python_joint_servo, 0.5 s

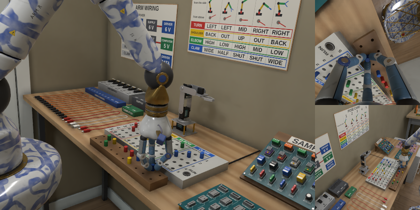R joints 12 27 -8 119 6 34 -145, 436 -128 16, 0 0 -100, -50 86 0, 9, tips 0 -12 147, 11 6 148, -12 6 148. Torso joints 501. Base. Camera -33 -687 415, 62 73 -29, 78 -63 7
arm.servo_j([0.212, 0.479, -0.135, 2.076, 0.113, 0.590, -2.526])
arm.gripper.move(0.009)
arm.move_thumb(0.000, -0.012, 0.147)
arm.move_index(0.011, 0.006, 0.148)
arm.move_middle(-0.012, 0.006, 0.148)
torso.move(0.501)
base.move(0.000, 0.000, 0.000)

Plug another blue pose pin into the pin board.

arm.servo_j([0.175, 0.437, -0.178, 2.067, 0.125, 0.645, -2.536])
arm.gripper.move(0.000)
arm.move_thumb(0.000, 0.000, 0.140)
arm.move_index(-0.006, -0.004, 0.136)
arm.move_middle(0.005, -0.002, 0.137)
torso.move(0.502)
